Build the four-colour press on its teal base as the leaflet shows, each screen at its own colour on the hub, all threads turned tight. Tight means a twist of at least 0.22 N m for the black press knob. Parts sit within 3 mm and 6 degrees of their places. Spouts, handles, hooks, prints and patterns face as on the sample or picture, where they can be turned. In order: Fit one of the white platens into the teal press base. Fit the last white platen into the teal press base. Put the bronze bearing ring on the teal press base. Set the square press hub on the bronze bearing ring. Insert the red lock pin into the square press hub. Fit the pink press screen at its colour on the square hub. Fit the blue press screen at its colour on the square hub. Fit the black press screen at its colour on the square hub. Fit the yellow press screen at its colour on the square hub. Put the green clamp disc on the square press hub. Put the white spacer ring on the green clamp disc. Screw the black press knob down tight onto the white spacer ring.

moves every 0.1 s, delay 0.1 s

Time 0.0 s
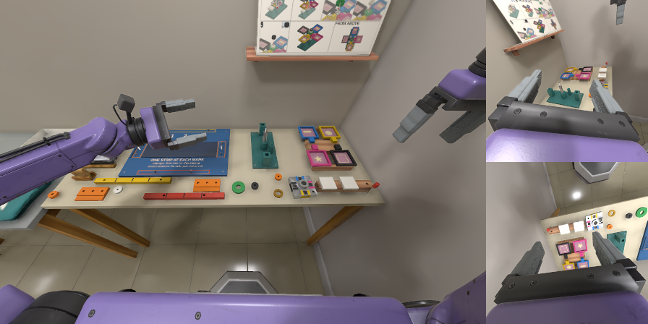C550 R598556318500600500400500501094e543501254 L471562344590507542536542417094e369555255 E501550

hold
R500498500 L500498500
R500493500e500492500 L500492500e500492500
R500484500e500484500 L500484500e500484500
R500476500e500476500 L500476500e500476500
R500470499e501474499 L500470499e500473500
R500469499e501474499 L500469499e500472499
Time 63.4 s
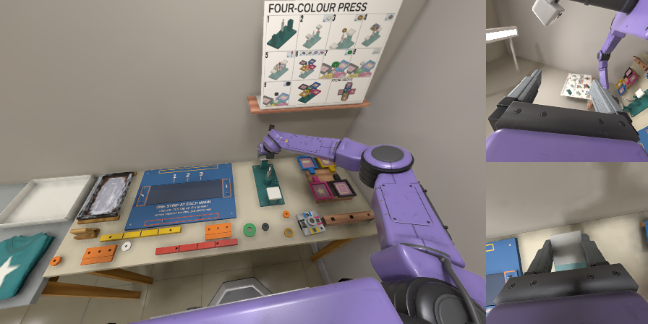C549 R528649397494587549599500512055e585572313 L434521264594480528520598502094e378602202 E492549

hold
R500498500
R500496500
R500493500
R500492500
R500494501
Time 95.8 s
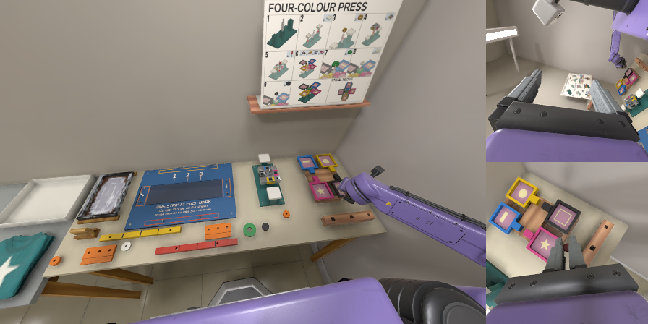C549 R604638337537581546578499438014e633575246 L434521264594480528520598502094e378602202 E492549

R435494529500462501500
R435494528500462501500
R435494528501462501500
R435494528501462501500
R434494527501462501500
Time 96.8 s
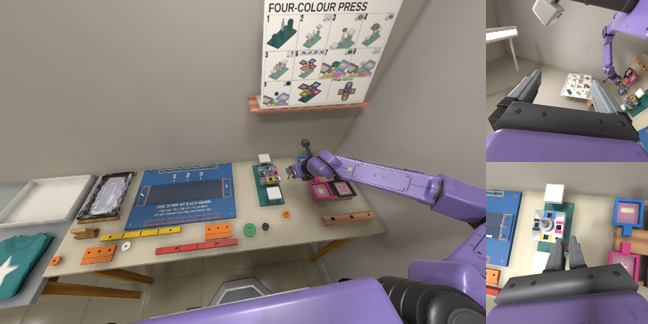C549 R548634360474581553590500544014e625568278 L434521264594480528520598502094e378602202 E492549

R475501509500485501500
R486501506500491501500
R493501503
R497500501501498500500
R499500500
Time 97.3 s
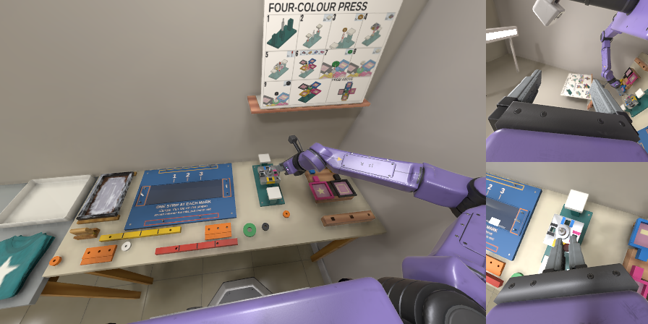C549 R539634364465581547580500559014e621567286 L434521264594480528520598502094e378602202 E492549

hold
hold
R501502500
R500504500
R500507500
R500509500
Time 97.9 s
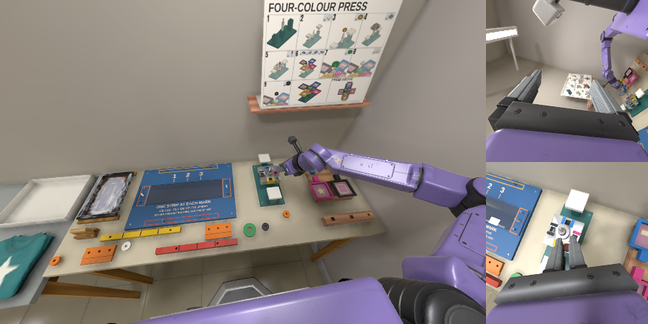C549 R539635364465581547580500560014e620567286 L434521264594480528520598502094e378602202 E492549

R500512500
R500515500
R500517500
R500517500
R500517500
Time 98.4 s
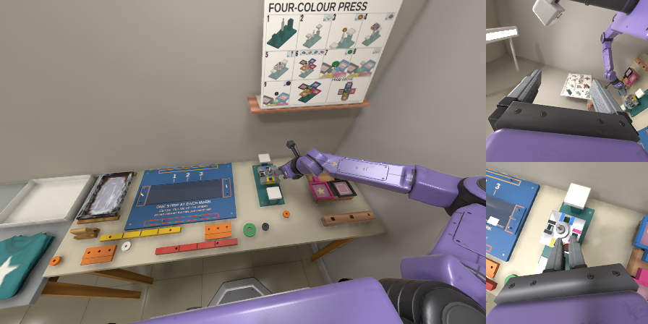C549 R539641364465581547580500560014e620569287 L434521264594480528520598502094e378602202 E492549

R500517499
R500517500
R500516499
R500512500
R500507500
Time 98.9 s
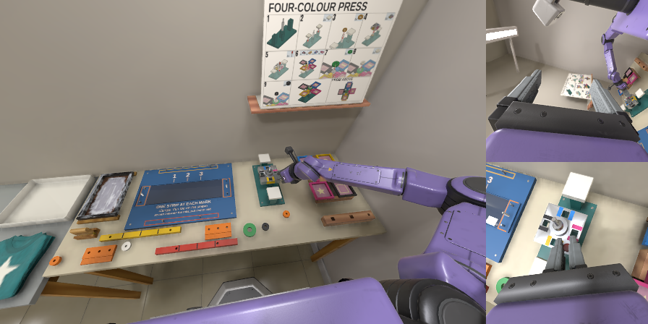C549 R539649364465581547580500560014e618571289 L434521264594480528520598502094e378602202 E492549

hold
hold
hold
hold
R500502500500500500510
R500502500500500500509
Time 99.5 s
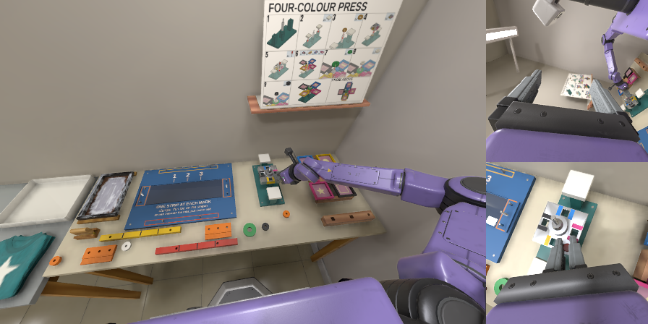C549 R539649364464580548580500560014e618571289 L434521264594480528520598502094e378602202 E492549

hold
hold
R500499500
R500497500
R500492500
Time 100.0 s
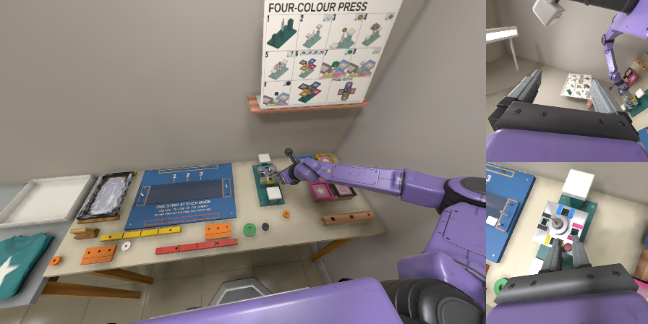C549 R539650364464580548580500560023e618571289 L434521264594480528520598502094e378602202 E492549

R500487500
R503483500500501500500
R507482501500502500500
R517485503499505500500
R530491505499508500500
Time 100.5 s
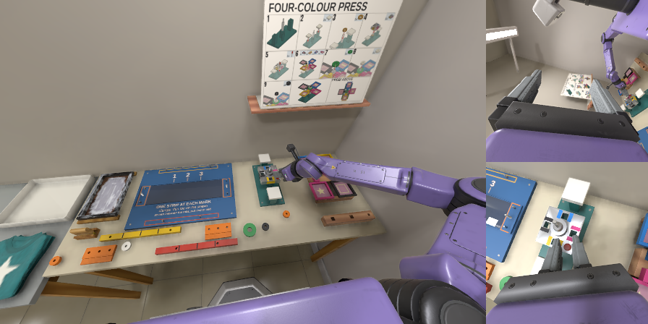C549 R541644364465580548581500559023e619570288 L434521264594480528520598502094e378602202 E492549

R544499507499512500527
R554507509500515500500
R559512510500517499500
R561516510500518499500
R561517509499517499500
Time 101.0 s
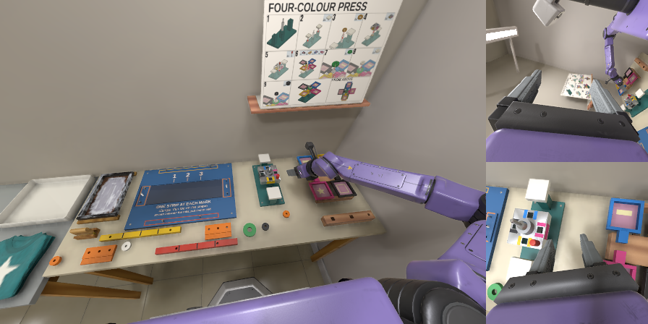C549 R561645368476581553591500541050e624570279 L434521264594480528520598502094e378602202 E492549

R561518509499517500500
R558516508499516500500
R552515507500515500500
R541512505500512499500
R528508504500508499500
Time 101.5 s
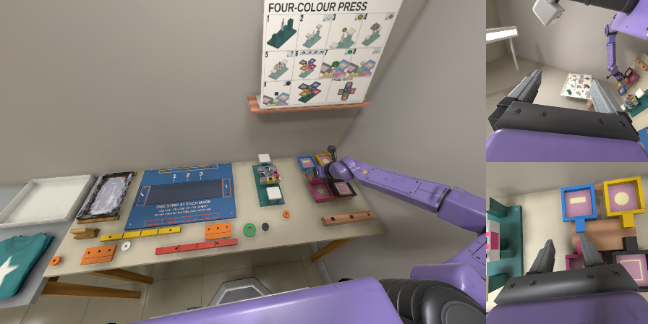C549 R586652371489582557598500518050e627572273 L434521264594480528520598502094e378602202 E492549

R515504502500505500500
R507502501
R502501500500501500500
hold
hold
R499503500500500500487
